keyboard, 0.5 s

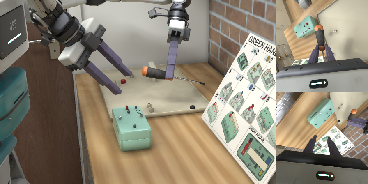R -57 366 1037, 61 76 23, 43 -56 71, 49. L 84 447 1299, -18 88 -43, 2 44 90, 26. Base. Camera 574, -1 36 93, 100 3 0

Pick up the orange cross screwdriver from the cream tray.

R> d31 f5 w99 i5 e1 l11 L> a22 r16 s99 k4 q25 j20 x26
